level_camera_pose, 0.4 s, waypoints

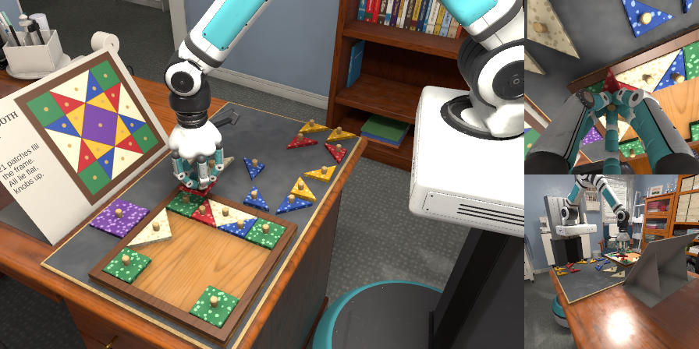R -131 600 722, 1 100 1, -26 1 -96, 9, tips 0 -12 147, 12 -4 146, 8 10 146, -7 11 147, -12 -4 147. Base. Camera 704, 0 63 78, 100 -1 0
R467650430501600501474501404009t500500500i500500500m500500500r500500500l500500500 B500500500

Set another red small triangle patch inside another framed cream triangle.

R454650409500600500476500403000t500510495i487504492m493491493r508487491l513504492 B500500499
